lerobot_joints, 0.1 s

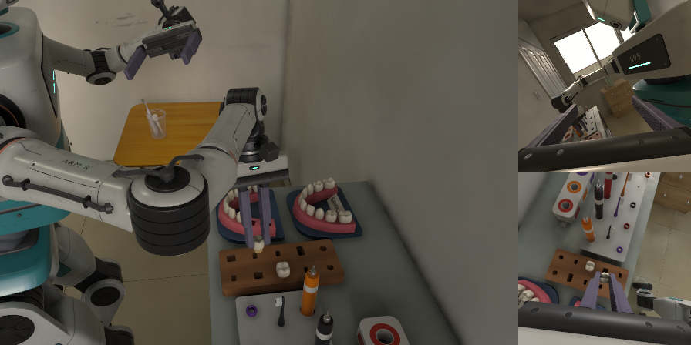R joints 91 48 -95 105 -99 103 150, 446 -304 109, -2 -32 -95, -100 8 0, 21. L joints 44 37 -27 100 -41 87 -76, 355 65 330, -44 -90 -7, -84 44 -31, 128. Torso joints 344. Base. Camera 223 -821 690, 32 73 -60, 92 -38 2
{"right_j1.pos": 91.5, "right_j2.pos": 48.4, "right_j3.pos": -94.6, "right_j4.pos": 104.9, "right_j5.pos": -99.2, "right_j6.pos": 102.7, "right_j7.pos": 150.5, "right_grip.pos": 17, "left_j1.pos": 44.3, "left_j2.pos": 37.5, "left_j3.pos": -26.5, "left_j4.pos": 100.2, "left_j5.pos": -41.2, "left_j6.pos": 86.8, "left_j7.pos": -76.3, "left_grip.pos": 100, "t1.pos": 344.3, "forward.pos": 0.0, "left.pos": 0.0, "turn_left.pos": 0.0}

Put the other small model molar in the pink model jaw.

{"right_j1.pos": 92.0, "right_j2.pos": 45.5, "right_j3.pos": -94.7, "right_j4.pos": 107.6, "right_j5.pos": -101.4, "right_j6.pos": 101.5, "right_j7.pos": 141.6, "right_grip.pos": 0, "left_j1.pos": 44.0, "left_j2.pos": 37.5, "left_j3.pos": -26.6, "left_j4.pos": 100.2, "left_j5.pos": -41.4, "left_j6.pos": 86.8, "left_j7.pos": -76.6, "left_grip.pos": 100, "t1.pos": 347.0, "forward.pos": 0.0, "left.pos": 0.0, "turn_left.pos": 0.0}
